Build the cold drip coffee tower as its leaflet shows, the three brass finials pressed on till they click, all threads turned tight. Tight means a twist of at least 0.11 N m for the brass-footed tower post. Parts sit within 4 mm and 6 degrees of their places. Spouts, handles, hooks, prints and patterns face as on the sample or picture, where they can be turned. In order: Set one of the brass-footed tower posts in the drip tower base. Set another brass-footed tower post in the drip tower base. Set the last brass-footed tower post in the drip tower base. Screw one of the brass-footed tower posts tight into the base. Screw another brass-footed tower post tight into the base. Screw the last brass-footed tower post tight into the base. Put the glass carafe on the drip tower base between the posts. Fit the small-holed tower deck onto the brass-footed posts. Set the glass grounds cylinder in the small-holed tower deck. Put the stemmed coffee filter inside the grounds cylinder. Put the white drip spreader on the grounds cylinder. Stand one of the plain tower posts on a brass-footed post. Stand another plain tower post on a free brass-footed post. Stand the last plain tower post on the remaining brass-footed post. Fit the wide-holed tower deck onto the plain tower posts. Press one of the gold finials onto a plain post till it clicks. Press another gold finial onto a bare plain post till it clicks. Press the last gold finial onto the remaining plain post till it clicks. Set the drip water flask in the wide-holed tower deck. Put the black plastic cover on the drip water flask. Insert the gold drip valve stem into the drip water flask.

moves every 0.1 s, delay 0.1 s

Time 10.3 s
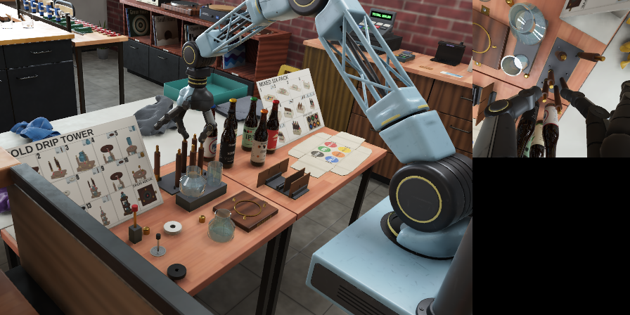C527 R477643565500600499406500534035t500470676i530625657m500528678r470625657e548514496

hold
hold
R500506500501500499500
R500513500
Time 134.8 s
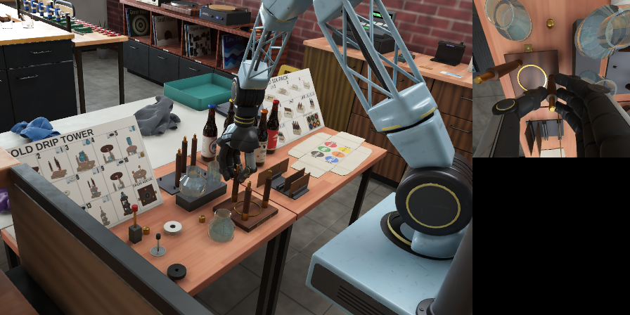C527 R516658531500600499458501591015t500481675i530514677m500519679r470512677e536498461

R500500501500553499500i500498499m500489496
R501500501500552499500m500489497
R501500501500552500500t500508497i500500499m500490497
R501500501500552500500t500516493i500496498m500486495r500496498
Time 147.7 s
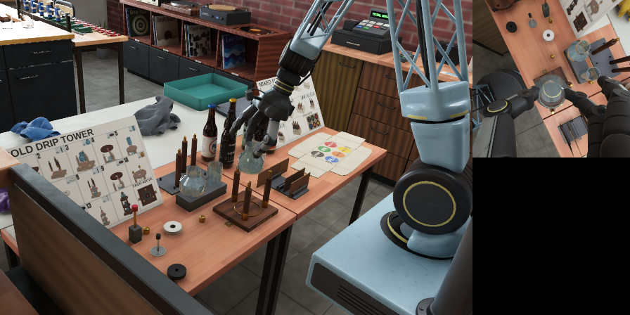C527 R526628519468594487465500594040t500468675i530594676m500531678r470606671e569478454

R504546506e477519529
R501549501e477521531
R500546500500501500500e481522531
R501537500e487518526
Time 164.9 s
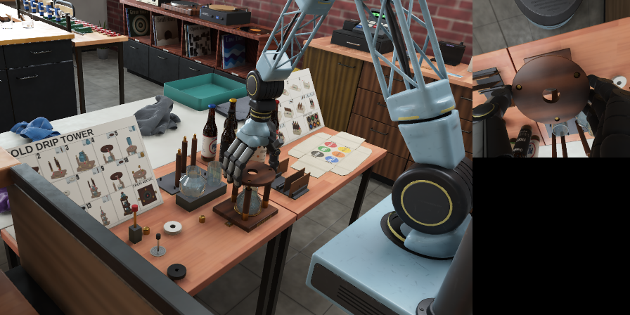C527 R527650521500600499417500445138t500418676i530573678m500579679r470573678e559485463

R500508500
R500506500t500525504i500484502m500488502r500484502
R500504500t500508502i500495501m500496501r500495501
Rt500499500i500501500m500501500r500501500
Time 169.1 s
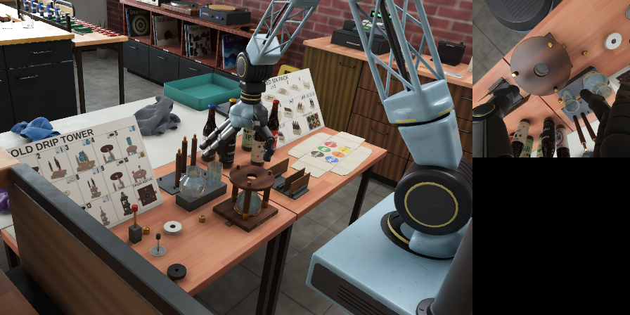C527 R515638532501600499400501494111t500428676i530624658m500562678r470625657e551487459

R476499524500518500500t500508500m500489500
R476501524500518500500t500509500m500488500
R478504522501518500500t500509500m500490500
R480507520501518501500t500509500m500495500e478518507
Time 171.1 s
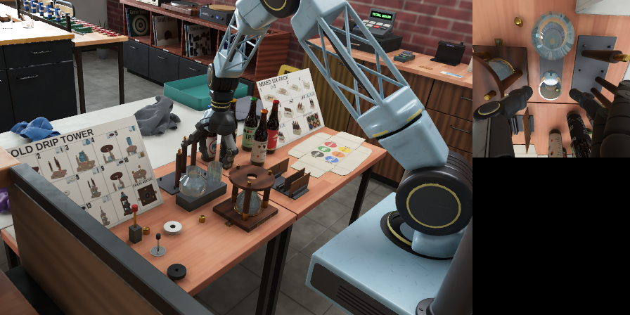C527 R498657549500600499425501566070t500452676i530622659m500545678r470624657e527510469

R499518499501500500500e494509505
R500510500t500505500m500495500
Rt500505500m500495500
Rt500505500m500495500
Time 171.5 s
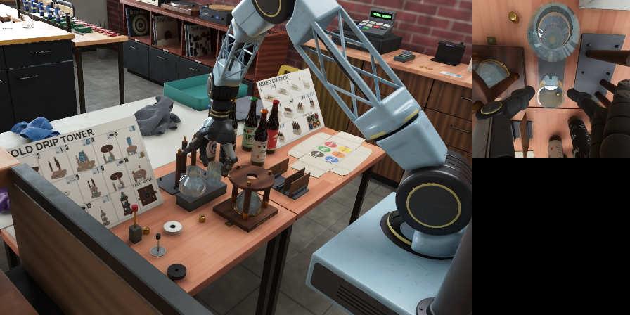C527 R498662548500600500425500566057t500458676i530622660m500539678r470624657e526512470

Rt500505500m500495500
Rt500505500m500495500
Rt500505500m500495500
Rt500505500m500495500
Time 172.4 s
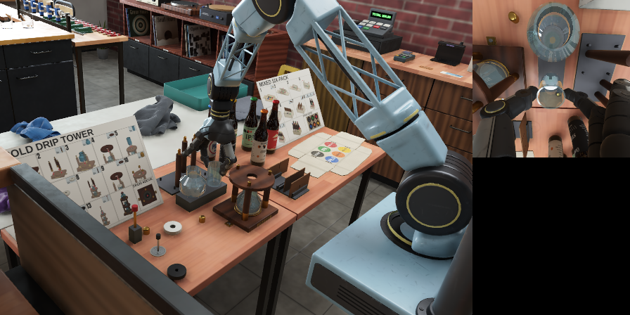C527 R498662548500600500425500566046t500464675i530614666m500533678r470616663e526512470

R500495500i500495503r500492506
R500489500i500495503r500492505
R500481500i500493504r500492505
R500477500i500492505r500492505
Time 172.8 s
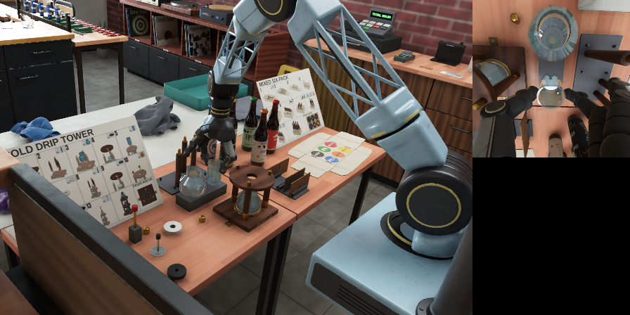C527 R498658548500600500425500566045t500464675i530607670m500533678r470608669e527510469

R500483500i500493504r500492505
Ri500495503r500492504
hold
Ri500497501r500495502
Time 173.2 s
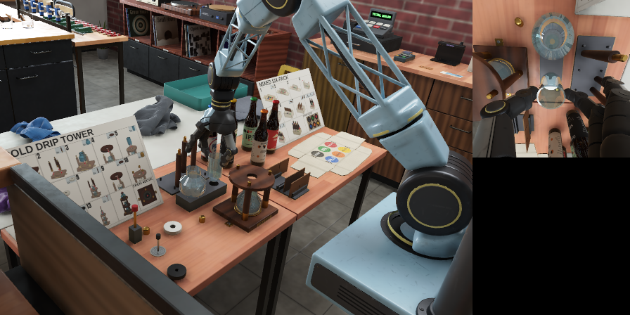C527 R497654548500600500425500566045t500464675i530600674m500533678r470598675e528508467

R501497500
R501489499
R503479497i500497501r500498501
R508466492
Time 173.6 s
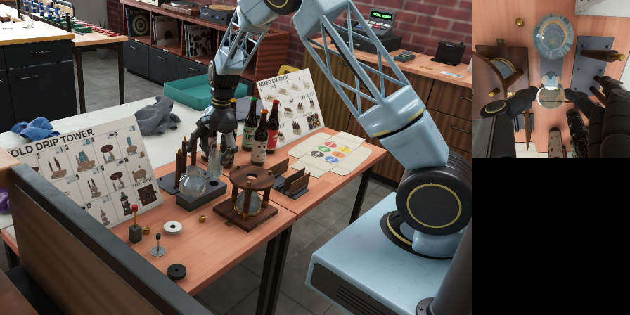C527 R498650548500600500425500566045t500464675i530597675m500533678r470596676e530505466

R514458486e518473477
R519452481e524468472
R522451478e529467470
R525451476e533467470
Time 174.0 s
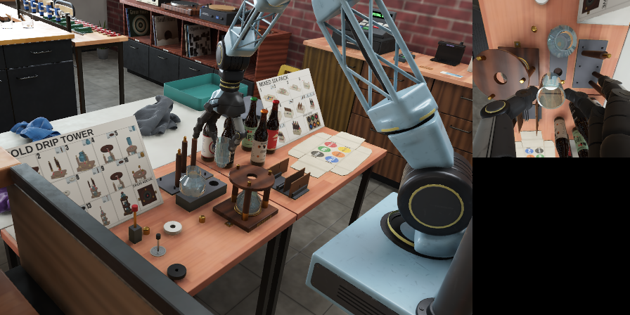C527 R505631541499600500425499566045t500464675i530595676m500533678r470595676e540493455

R527454474e535469469
R528459472
R530467471
R529480472
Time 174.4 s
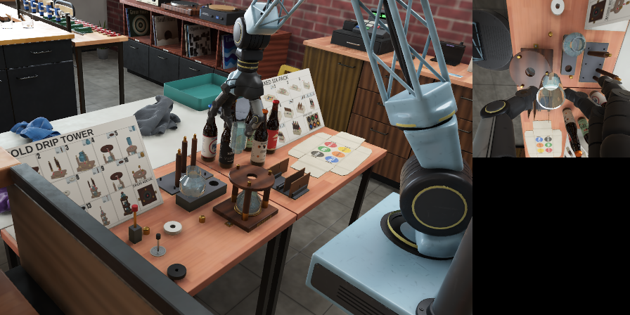C527 R519613529499600500425499566045t500464675i530595676m500533678r470595676e557480443

R526495474
R520513480
R515524486499500499500
R509528492
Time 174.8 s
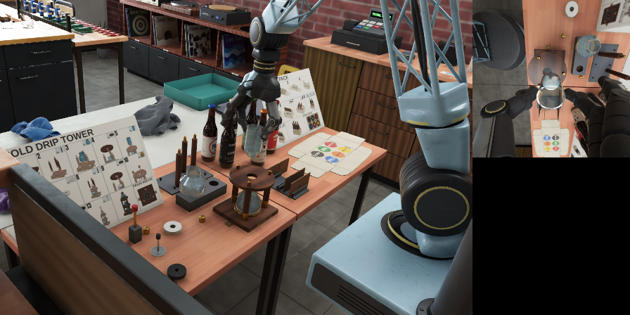C527 R526617522500600500425500566045t500464675i530595676m500533678r470595676e564476440

R504525496
R501515499
hold
hold
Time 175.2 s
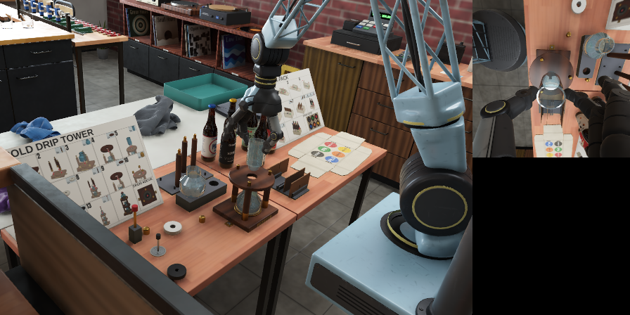C527 R527624521500600499425501566045t500464675i530595676m500533678r470595676e560478442

hold
R499505499
R499510499
R499512499
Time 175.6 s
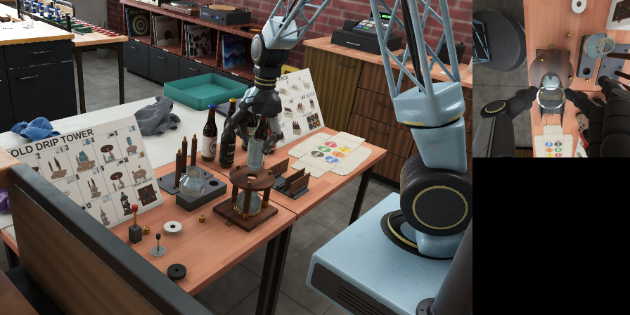C527 R527626521500600499425501566045t500464675i530595676m500533678r470595676e559479443

R499511500
R500509500
R500507500
R500506500
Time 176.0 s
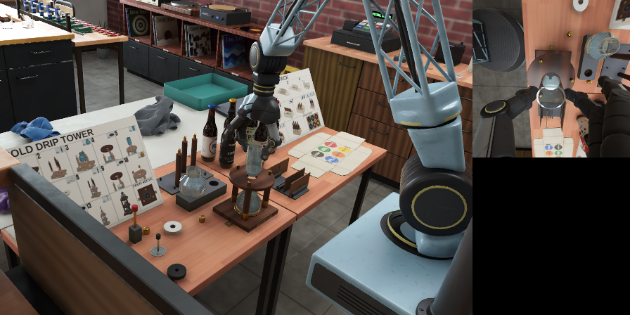C527 R527631521500600499425501566045t500464675i530595676m500533678r470595676e557480444

R500506500
R500506500e494503501
R500506500
R500506500
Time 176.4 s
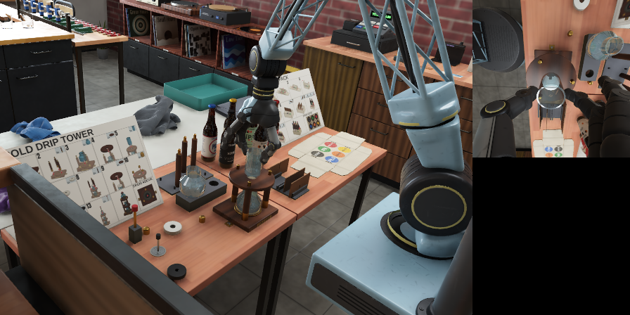C527 R526633521500600499425500566045t500464675i530595676m500533678r470595676e555481445

R501506500
R501505500
R500504500t500515496m500477493
R500503500t500505499m500492498
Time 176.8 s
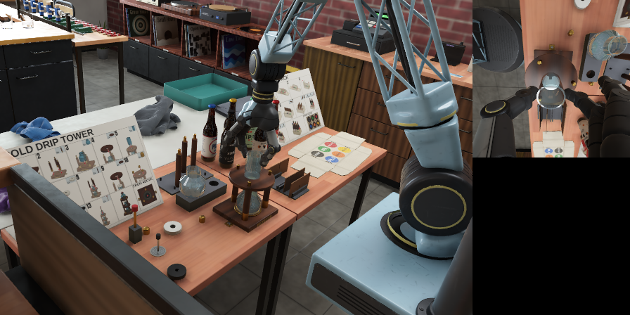C527 R527636521500600499425501566046t500464675i530595676m500533678r470595676e553482446

R500502500t500499500m500500501
Rm500501500
Rt500499500
hold
Rt500497500m500502500
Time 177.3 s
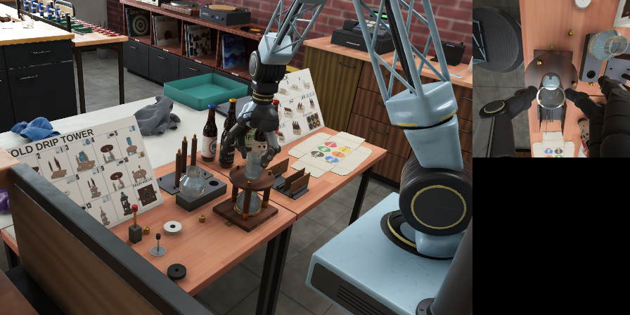C527 R527636521500600499425500566051t500462676i530595676m500536678r470595676e553482447

Rt500493500i500510495m500507500r500510495
Rt500491500i500517491m500509500r500519489
Rt500495500i500517490m500506500r500520488
Ri500516489r500518488
R500499500i500513490r500511492
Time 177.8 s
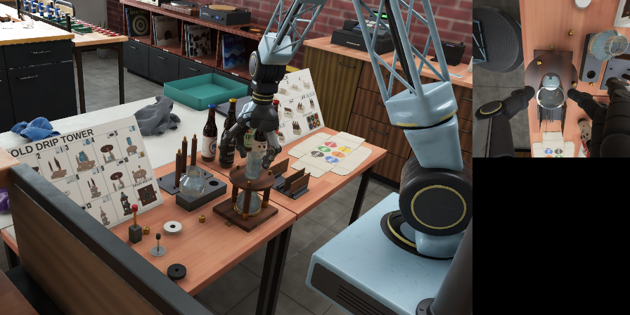C527 R527636521500600499425500566065t500455676i530614666m500543678r470616664e553482447

R498495498500501500500i500510492r500508494
R496491496500503500500i500506495r500505496
R488495490500506500500
R481503484500510500500
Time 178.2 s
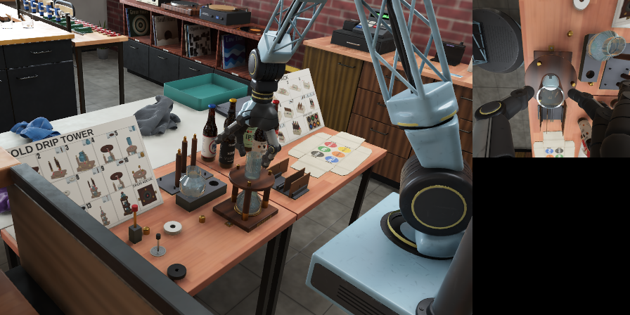C527 R525634520500600500427500568065t500455676i530624658m500543678r470624657e554481444

R471511476500511500500
R465513470500512500500t500502500m500498500
R461513467500512500500t500505500m500495500e477508480
R459513467500512500500t500508500m500492500e475510478
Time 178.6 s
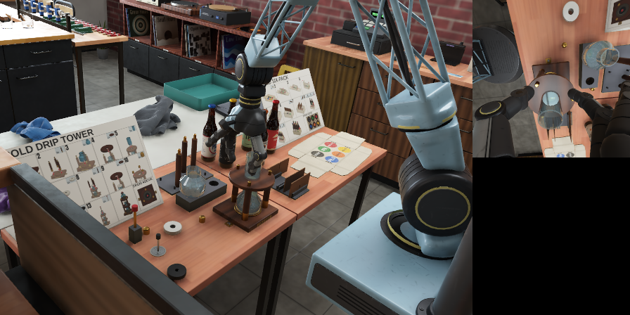C527 R514638509500600500439500579063t500456676i530624657m500542678r470625657e546484437

R459514466500511500500t500511500m500490500e476511479
R459515466500511501500t500512500m500489500e477511480
R460514466500512501500t500502500m500496500
R460514466500512501500t500511497i500496503m500482495r500497502
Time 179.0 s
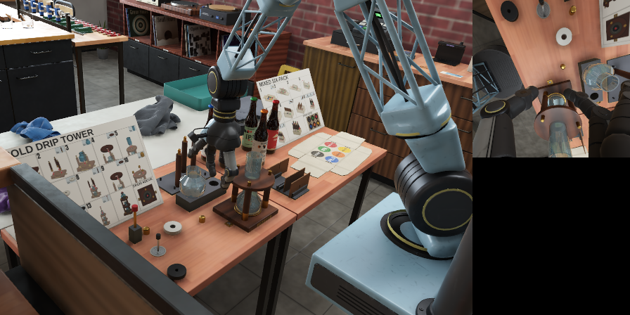C527 R497644495500600500453500588041t500467676i530624657m500531678r470625657e536489428

R459514466499512501500t500502500i500501499m500498500r500500499
R460515466499511500500t500504501m500498501r500501499
R460516467500511500500t500505499i500501500m500494499r500501500e476518475
R461517467500511501500t500516495i500493506m500476491r500495504e476520474
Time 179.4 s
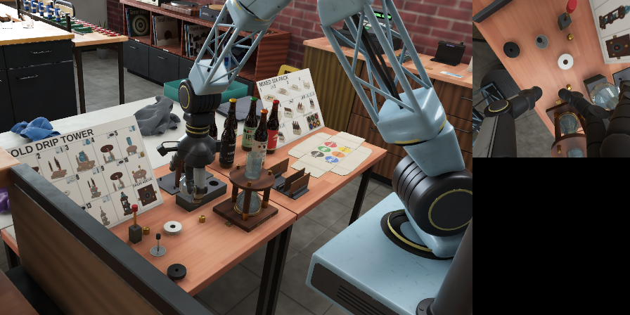C527 R479651479501600500471500596029t500472675i530625657m500524677r470625657e527495418

R463518469500512501500t500500501i500499500m500501500r500499500e478520477
R468518473500512501500t500496502i500503497m500510504r500503497e480519481
R477518481500512501500i500503497r500505496
R485515487500511501500i500503497r500505496
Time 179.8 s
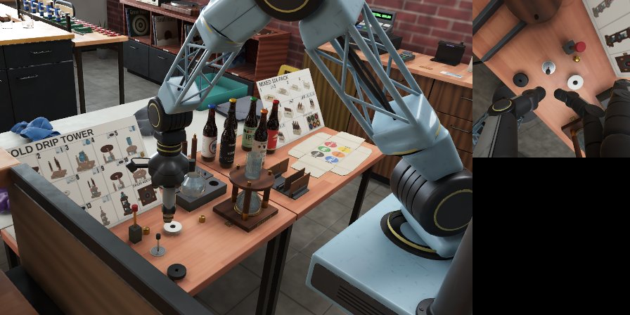C527 R467657468501600500486500599025t500474675i530620662m500522677r470620661e518504409

R493509495i500503497m500502500r500505496
Ri500507494r500503497
hold
R501500500
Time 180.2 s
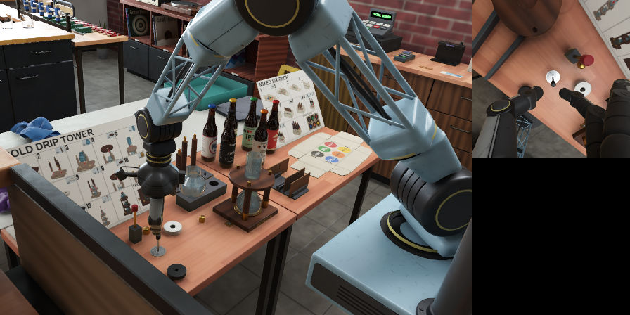C527 R464660466500600500494500600030t500472676i530620662m500526678r470624657e517506408

Ri500504496
hold
R500503501500501500500
R500509503i500504496
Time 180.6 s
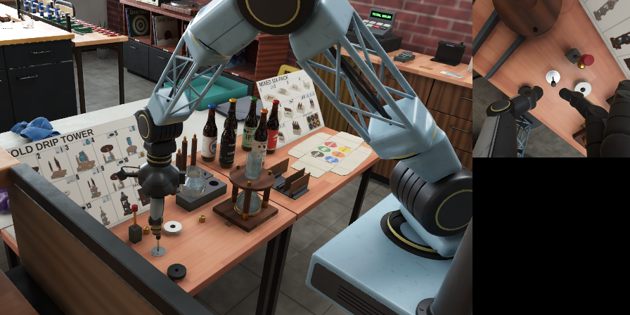C527 R464661466500600500494500600030t500472676i530621660m500526678r470625657e516506408

R500515504499500500500i500503497
R501519504
R501520504t500504500m500497500
R500519501t500505500i500504496m500495500
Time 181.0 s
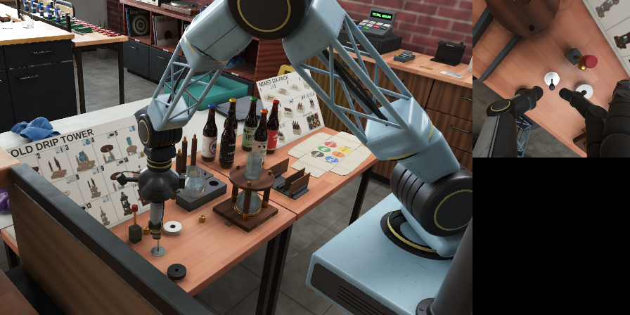C527 R465667467500600499494501600030t500472676i530620661m500526678r470625657e512510411

R500512501t500505500
R501506500t500505500m500495500
Rt500505500m500495500
Rt500505500m500495500
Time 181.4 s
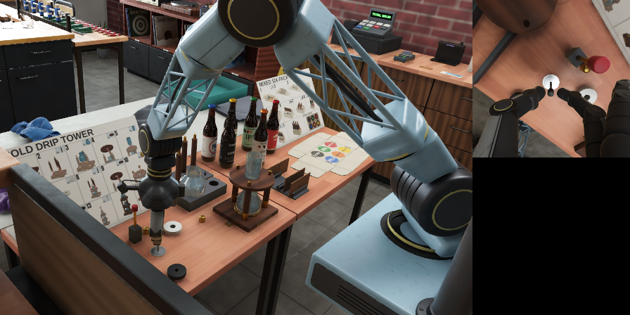C527 R464672467500600499494501600019t500478676i530620661m500520678r470625657e511512413

Rt500505500m500495500
Rt500505500m500495500
Rt500505500m500495500
Rt500502499m500497498r500499501
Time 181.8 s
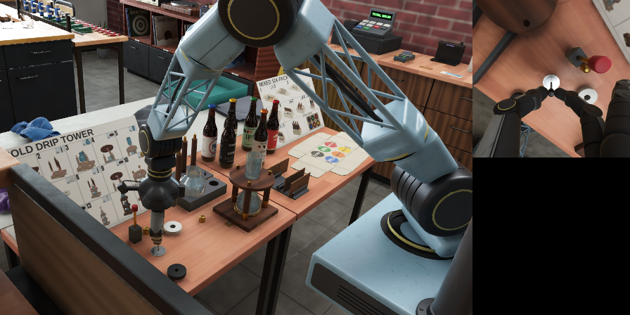C527 R464671467500600499494501600009t500483676i530620661m500515679r470625657e511512413

Rt500505498i500502498m500491496r500495505
Rt500508496i500498502m500486494r500493506
Rt500509496i500494505m500486494r500493506
Rt500509496i500493505m500485494r500492506
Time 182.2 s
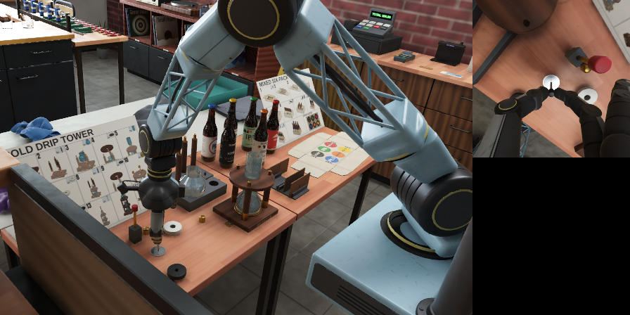C527 R464672467500600499494501600007t500484676i530617664m500514678r470619662e511512413

R500497500i500493505r500492506
R500494500i500495504r500492506
R500489500i500494504r500492505
R500484500i500496503r500492505
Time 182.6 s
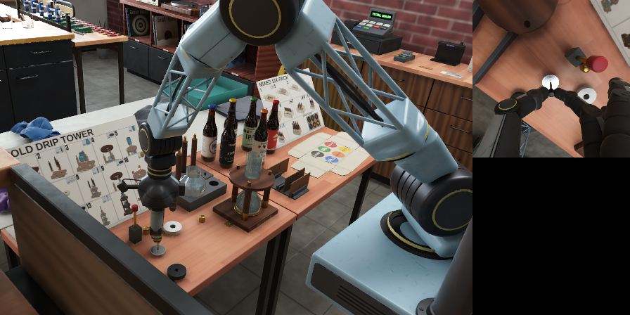C527 R464669467500600499494501600007t500484675i530609670m500514678r470609669e512510412

R500484500i500499501r500494504
R501490500r500493504e503497493
Rr500496502e499501495
hold
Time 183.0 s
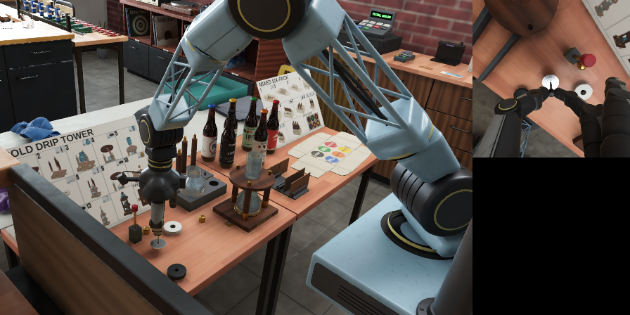C527 R464665467500600499494501600007t500484675i530608671m500514678r470601674e514508410

Rr500498501
R502496502
R504488504r500497501
R511478509
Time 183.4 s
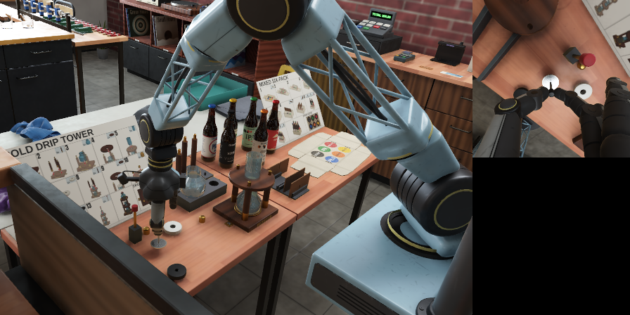C527 R465663468500600499494501600007t500484675i530608670m500514678r470599675e515507410

R518469514
R524463519501500499500r500497501
R527460522
R529458523
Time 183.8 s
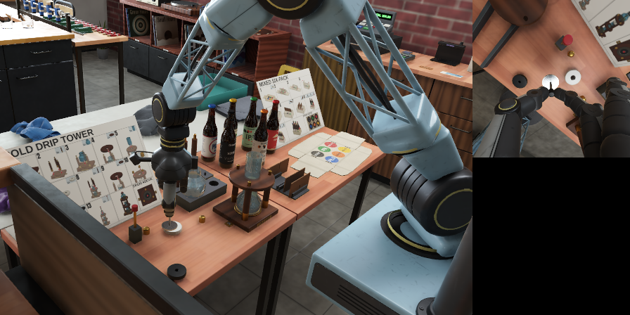C527 R475647476500600500494500600007t500484675i530608670m500514678r470595676e525497412

R530458524
R529457524
R529458523501500499500e531479501
R530459524e531481501
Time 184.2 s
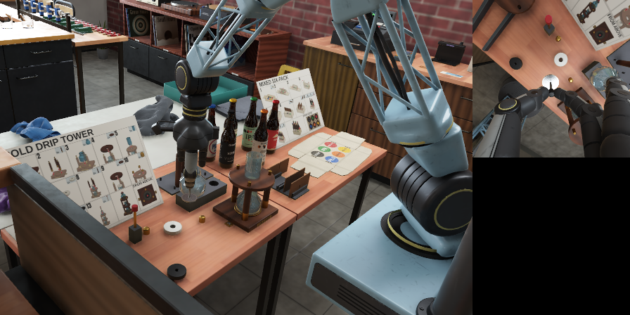C527 R485632485500600501494499600007t500484675i530608670m500514678r470595676e538487415

R530460524e531482503
R531461526e531482506
R533464527501500499500e530484507
R535467529e528486508
